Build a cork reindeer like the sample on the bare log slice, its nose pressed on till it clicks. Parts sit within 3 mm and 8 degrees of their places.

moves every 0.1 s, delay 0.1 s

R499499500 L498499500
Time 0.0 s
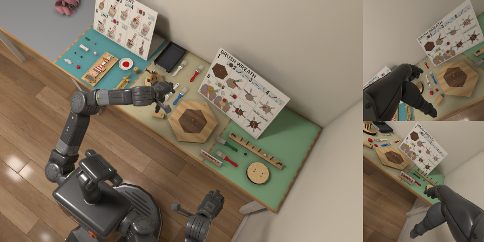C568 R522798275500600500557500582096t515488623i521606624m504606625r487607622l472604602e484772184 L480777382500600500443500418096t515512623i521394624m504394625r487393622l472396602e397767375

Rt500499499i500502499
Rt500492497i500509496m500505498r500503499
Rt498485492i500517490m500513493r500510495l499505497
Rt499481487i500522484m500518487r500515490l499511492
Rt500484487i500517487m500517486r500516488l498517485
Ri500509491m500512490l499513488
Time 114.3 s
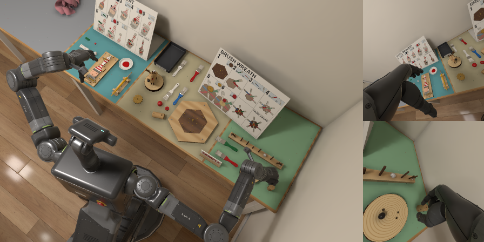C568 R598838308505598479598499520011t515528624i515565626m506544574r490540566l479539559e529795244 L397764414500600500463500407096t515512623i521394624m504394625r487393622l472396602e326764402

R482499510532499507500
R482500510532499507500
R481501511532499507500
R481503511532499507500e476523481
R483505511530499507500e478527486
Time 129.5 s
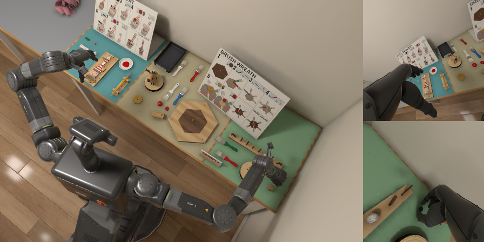C568 R613854314500600500594500467012t515528624i515566625m506543574r490540566l479539559e538795261 L397764414500600500463500407096t515512623i521394624m504394625r487393622l472396602e326764402

Rt500505500i500495500
Rt500504500i500494500
Rt500504500i501493500
Rt500504500i501492500
Rt500501500i501496499
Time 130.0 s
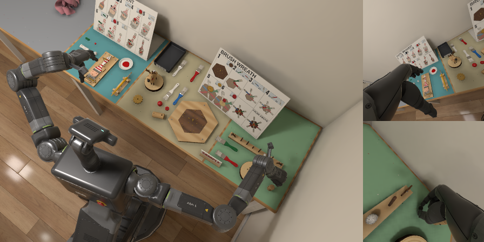C568 R613853314501600500594500467002t515535625i515562627m506543574r490540566l479539559e538795261 L397764414500600500463500407096t515512623i521394624m504394625r487393622l472396602e326764402

Rt500504498i501492497m500500499r500500499l500500499
Rt501506498i502491497m500500497r500500497l500500497
Rt501508498i501492498
Rt501507498m500500497r500500497l501500497
Rm500500497r500500497
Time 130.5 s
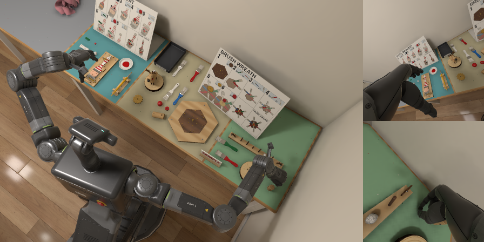C568 R613853314500600500594500467001t515536624i516560626m506544572r490540563l478539557e538795261 L397764414500600500463500407096t515512623i521394624m504394625r487393622l472396602e326764402

R499501500m500500497l501501498
hold
R499499500m500500497r500501498l500501499
R498491500
R499480500
R499470499500498500500
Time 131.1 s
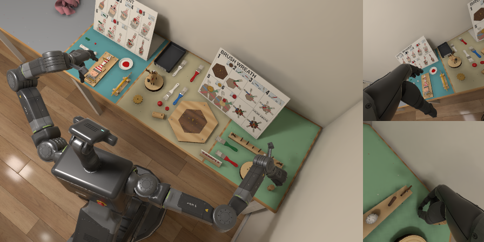C568 R613852314500600500594500467001t515535624i516559626m506544567r490541559l479541554e538795261 L397764414500600500463500407096t515512623i521394624m504394625r487393622l472396602e326764402

R498466496500494500500
R496468489500485500500
R495473483500476500500
R495479478500470500500
R495484477500468500500e481503468
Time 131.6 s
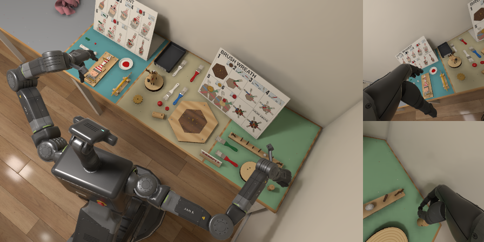C568 R612838310500600500599500485001t515535624i516559626m506544567r490541559l479541554e535794254 L397764414500600500463500407096t515512623i521394624m504394625r487393622l472396602e326764402

R494489478501467500500e482505472
R494493480501469500500e484505477
R496500483500476499500e488502484
R497506490500485499500e493503491
R499506495500492500500
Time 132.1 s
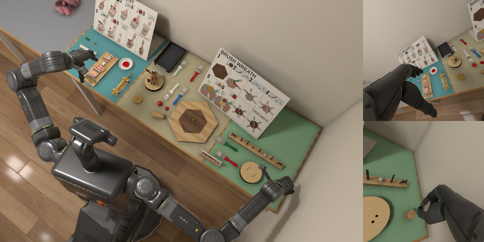C568 R610835299500600500592500539001t515535624i516559626m506544567r490541559l479541554e527795241 L397764414500600500463500407096t515512623i521394624m504394625r487393622l472396602e326764402

hold
hold
hold
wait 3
R496503501
R493507502
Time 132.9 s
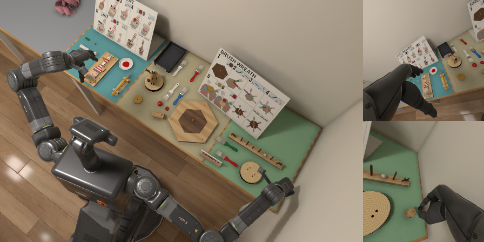C568 R610836298500600501590500543001t515535624i516559626m506544567r490541559l479541554e526796240 L397764414500600500463500407096t515512623i521394624m504394625r487393622l472396602e326764402

R492509502
R493508501
R495505501
hold
hold
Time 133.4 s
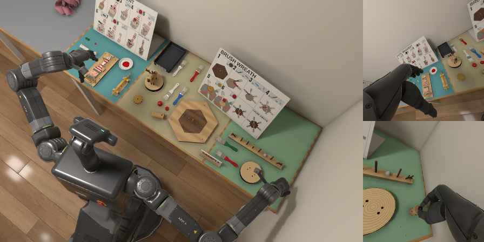C568 R607840299500600501590500543001t515535624i516559626m506544567r490541559l479541554e525796239 L397764414500600500463500407096t515512623i521394624m504394625r487393622l472396602e326764402

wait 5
R499500500
R500501500
R500502500
R499502501
R499502500
R499502500
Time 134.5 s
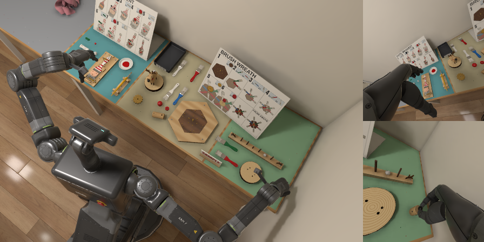C568 R607841299500600501590500543001t515535624i516559626m506544567r490541559l479541554e525796239 L397764414500600500463500407096t515512623i521394624m504394625r487393622l472396602e326764402

hold
hold
hold
Rt501503499i501497499
Rt500499500i500499500
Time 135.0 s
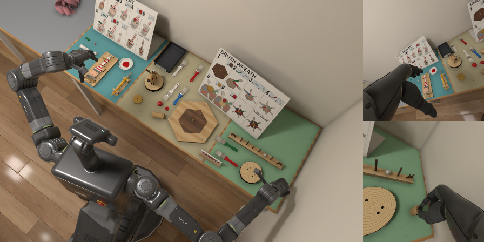C568 R607842299500600501590500543001t515535624i516559626m506544567r490541559l479541554e525796239 L397764414500600500463500407096t515512623i521394624m504394625r487393622l472396602e326764402

Ri500501500
Rt500499500i500502500
Rt500498500i500503500
Rt500497500i499503500
Rt500494500i499506499m500500502r500500502l500500502
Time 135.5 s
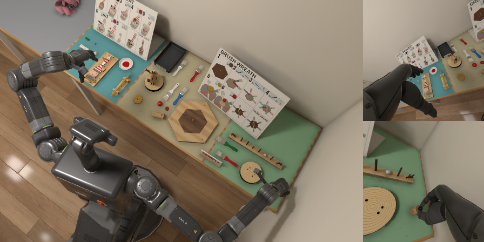C568 R607842299500600501590500543004t515533625i516562626m506544567r490541559l479541554e525796239 L397764414500600500463500407096t515512623i521394624m504394625r487393622l472396602e326764402

Rm500501504r500500503
Ri500503500r500500504l500500503
Rm500501503
Ri500499500m500500502r500500502l500500502
Rm500500502r500500502
Rm500500502l500499501
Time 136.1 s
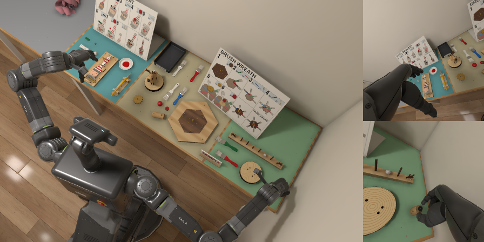C568 R607842299500600501590500543013t515527624i515567626m506544572r490541564l478541558e525796239 L397764414500600500463500407096t515512623i521394624m504394625r487393622l472396602e326764402

hold
R499494500m500499501r500499501
R499486500m500499501l501499501
R499483502502497497500
R500485505506491492500
R501490507510486487500
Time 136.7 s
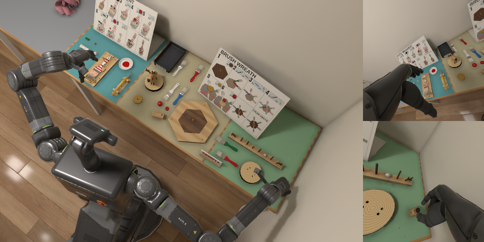C568 R607837300503600503589496546013t515527624i515566626m507544574r490540566l479539559e524796238 L397764414500600500463500407096t515512623i521394624m504394625r487393622l472396602e326764402

R501494508512482484500
R501497509513480483500e488522489
R502498509514480483500e489531493
R502498508513483485500
R502499506509488489500
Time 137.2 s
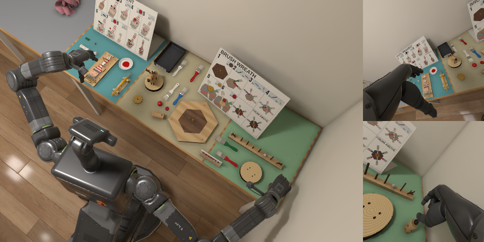C568 R609835305525593528565463566013t515527624i515566626m507544574r490540566l479539560e518804233 L397764414500600500463500407096t515512623i521394624m504394625r487393622l472396602e326764402

R501498505505492493500
hold
R499499500501499499500
R498499500
hold
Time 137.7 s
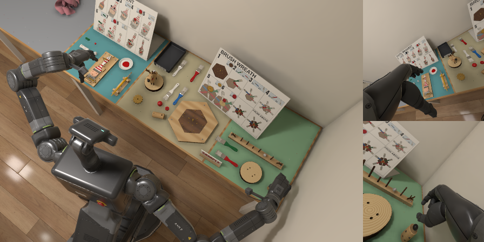C568 R610835306530588537555453569013t515527624i515566626m507544574r490540566l479539560e517812234 L397764414500600500463500407096t515512623i521394624m504394625r487393622l472396602e326764402

Ri500501500
Rt515506500i499511501m499500505r500500501
Rt539523492i500536497m498511532r499500517l500499504
Rt548542477i504558485m496554551r496527548l496508529
Rt534555462i510559474m497597528r492579545l487542544
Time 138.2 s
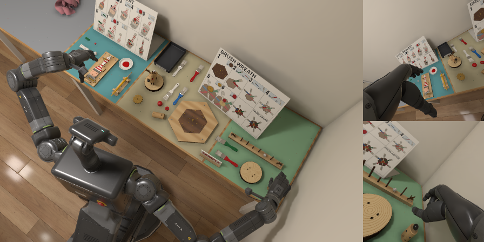C568 R610835306529588537555453569013t534534624i515581626m506544586r490539571l479538561e517812233 L397764414500600500463500407096t515512623i521394624m504394625r487393622l472396602e326764402

Rt502556456i509536479m500595492r493597513l478576523
Rt490535471i507515488r496573482l485573494
Rt491515488i504506494l495541482
Rt493504499i502504495m501504495r500510491l502509493
R499500500l501504496
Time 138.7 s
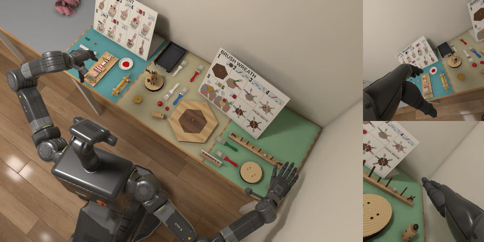C568 R610835306529588537555453569030t560602575i526642599m504652604r482642600l459621588e517812233 L397764414500600500463500407096t515512623i521394624m504394625r487393622l472396602e326764402

R499507500t496502500r500502498
R500515500
R500522501
R500525501
R499526500t501500500
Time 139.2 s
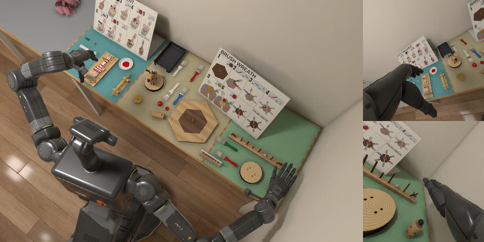C568 R610842307529588537555453569029t556604575i527643597m505653602r482645597l460623585e517814234 L397764414500600500463500407096t515512623i521394624m504394625r487393622l472396602e326764402

R499524500
R499522500t501500500
R500517501t499500500
R500509501
Rt499500500
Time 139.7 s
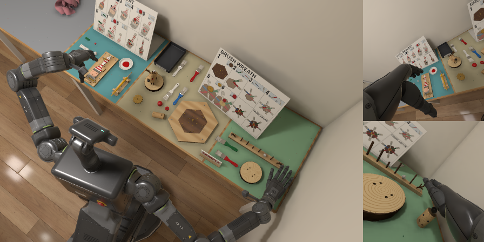C568 R610853307529588537555453569029t556604575i527643597m505653602r482645597l460623585e516819235 L397764414500600500463500407096t515512623i521394624m504394625r487393622l472396602e326764402

R499499500
hold
R499499500
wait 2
R499503502
R498507503
R498509503
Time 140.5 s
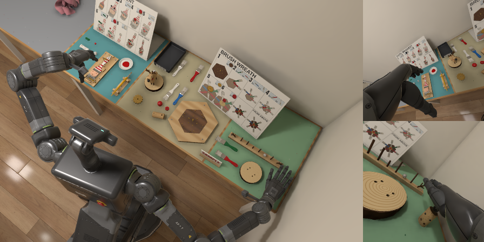C568 R610855307529588537555453569029t555604575i527643597m505653602r482645597l460623585e516820235 L397764414500600500463500407096t515512623i521394624m504394625r487393622l472396602e326764402

R499508502
R499505501
hold
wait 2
R499500501
R499502501
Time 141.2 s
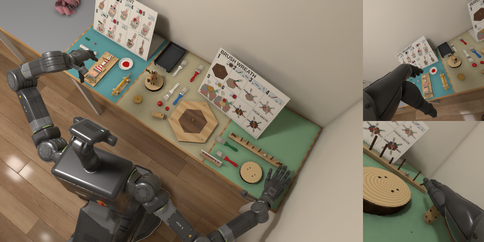C568 R610858308530588537555453569029t555604575i527643597m505653602r482645597l460623585e516821236 L397764414500600500463500407096t515512623i521394624m504394625r487393622l472396602e326764402

R500504500
R500504500
R499503500
R499503500
hold
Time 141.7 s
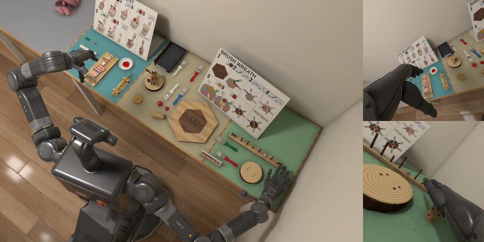C568 R610860308529588537555453569029t555604575i527643597m505653602r482645597l460623585e516822237 L397764414500600500463500407096t515512623i521394624m504394625r487393622l472396602e326764402

hold
hold
R499502501
R499503501
R499504500
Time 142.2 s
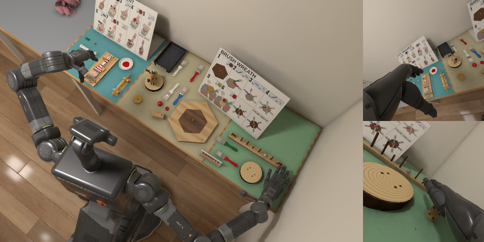C568 R610861308530588537555453569029t555604575i527643597m505653602r482645597l460623585e516823237 L397764414500600500463500407096t515512623i521394624m504394625r487393622l472396602e326764402

R499505500
hold
R500505500
hold
hold
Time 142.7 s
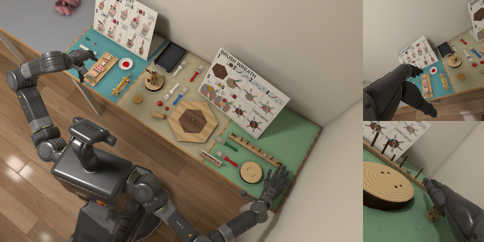C568 R610861308530588537555453569029t555604575i527643597m505653602r482645597l460623585e516823237 L397764414500600500463500407096t515512623i521394624m504394625r487393622l472396602e326764402

R499505500
R499506500
R499508499
R499510499
R499511498
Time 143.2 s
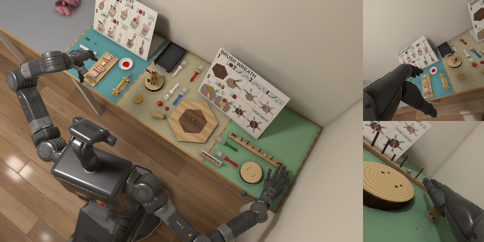C568 R610862308530588537555453569029t555604575i527643597m505653602r482645597l460623585e516823237 L397764414500600500463500407096t515512623i521394624m504394625r487393622l472396602e326764402

R499511498
hold
hold
R499514498
R500516498
R500518498
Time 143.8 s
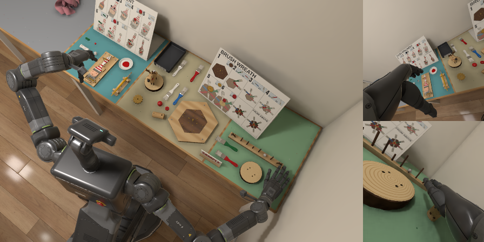C568 R610862308530588536555453569029t555604575i527643597m505653602r482645597l460623585e517823237 L396764414500600500463500407096t515512623i521394624m504394625r487393622l472396602e326764402

R500520497
hold
hold
hold
R499514498501500501500
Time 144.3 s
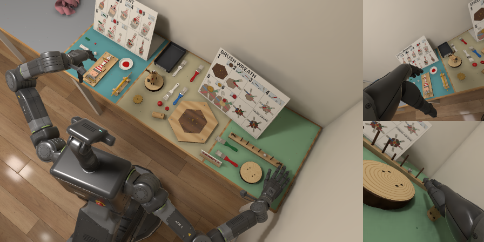C568 R610862308530588536555453570029t555604575i527643597m505653602r482645597l460623585e517823238 L396764414500600500463501407096t515512623i521394624m504394625r487393622l472396602e327764402

R499509498
R500503499
R500497500
R499490500
R499483499
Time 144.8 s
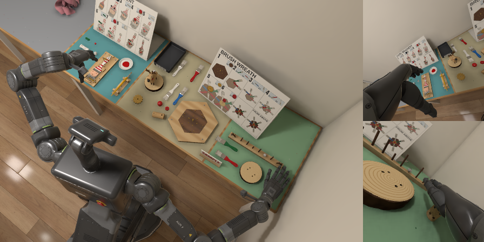C568 R610861307529589535555455570029t555604575i527643597m505653602r482645597l460623585e517822237 L397764414500600500463500407096t515512623i521394624m504394625r487393622l472396602e327764402

R499478499
R499479498
R499486499
hold
hold
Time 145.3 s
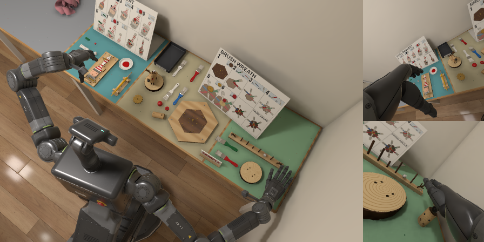C568 R610853306529588537555453569029t555604575i527643597m505653602r482645597l460623585e516819235 L397764414500600500463500407096t515512623i521394624m504394625r487393622l472396602e326764402

hold
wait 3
R499489501
R499479501
R498467501
R496461503499501501500
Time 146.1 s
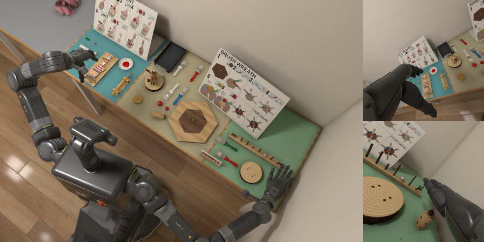C568 R610851307529588537555453569029t555604575i527643597m505653602r482645597l460623585e516817234 L397764414500600500463500407096t515512623i521394624m504394625r487393622l472396602e326764402

R490460509498503502500
R483464516496505503500
R477471523495507504500e502469496
R473475527494508505500e504474500
R477482522495507505500
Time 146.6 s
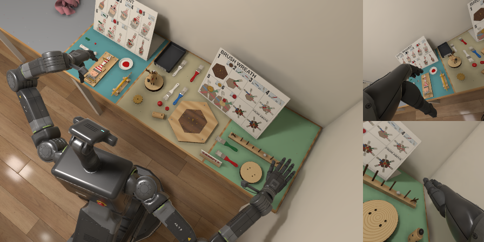C568 R605833311528591532560458568029t555604575i527643597m505653602r482645597l460623585e517803231 L397764414500600500463500407096t515512623i521394624m504394625r487393622l472396602e326764402

R484488515497505504500
R492494508
R497497503499501501500
hold
hold
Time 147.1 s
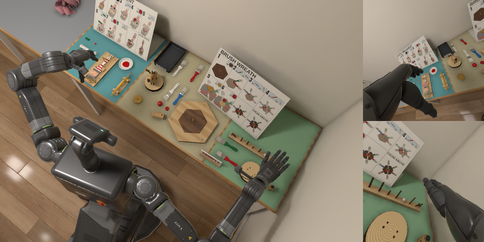C568 R597827319525594524568466565029t555604575i527643597m505653602r482645597l460623585e519798232 L397764414500600500463500407096t515512623i521394624m504394625r487393622l472396602e326764402

hold
Rt503499501i499499502m500499501
Rt519481511i496491510m499477517r501491509l500499501
Rt521453530i492478519m499431522r502453523l502479515
Rt499425543i491469522m501401489r506410505l511437514
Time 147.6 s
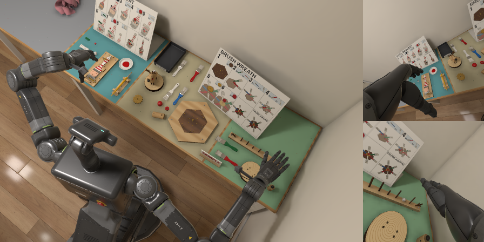C568 R597827318525594523568466565029t568593582i524638604m504638615r483638604l460622587e519798232 L397764414500600500463500407096t515512623i521394624m504394625r487393622l472396602e326764402

Rt456412539i493472516m502423458r507413464l517422484
Rt445431520m504464453r505449450l513445460
Ri499493503l511481466
Rt483482497m500499492l505498486
Rt490493498m500500498r500500494l502500494
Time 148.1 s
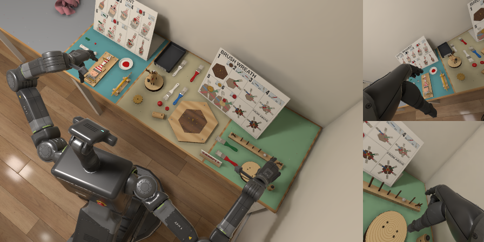C568 R597827318525594523568466565067t523493625i515606624m506544575r490540571l478539565e519798232 L397764414500600500463500407096t515512623i521394624m504394625r487393622l472396602e326764402

R499497501t493506500i499495501l500500496
R499493501t496512501i500490502
R499490501t499511500i500488501l500500499
R499489500t500511500i500487500
R499489500t500512500i500489500
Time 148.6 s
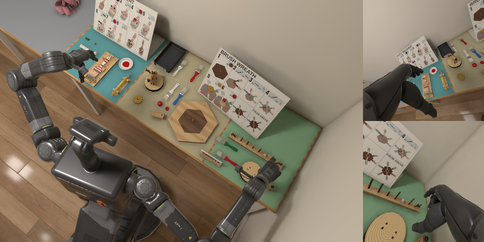C568 R597824319525594523568466565052t515501624i515593626m506544574r490540566l479539560e519798233 L397764414500600500463500407096t515512623i521394624m504394625r487393622l472396602e326764402

R499489501500499500500t500513500i500488500
R499491504499497500500t500512500i500488500
R500493507498495501500t500510500i500488500
R500498509497494501500t500509500i500488500
R500500510497493501500t500508500i500488500
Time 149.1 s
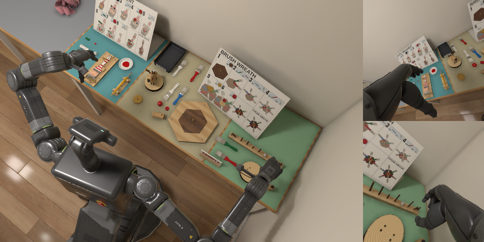C568 R597821320523595523565468568025t515519624i515574626m506544574r490540566l479539560e520797234 L397764414500600500463500407096t515512623i521394624m504394625r487393622l472396602e326764402

R499502509497493501500t500509500
R499502509497493501500t500509500i500494500
R499503509497493501500t500504499i501494499
R499503510497493502500t501515495i503481494m500500498r500500498l500500498
R500503509497493502500t500502500i500499500m500499500r500500501l500500499
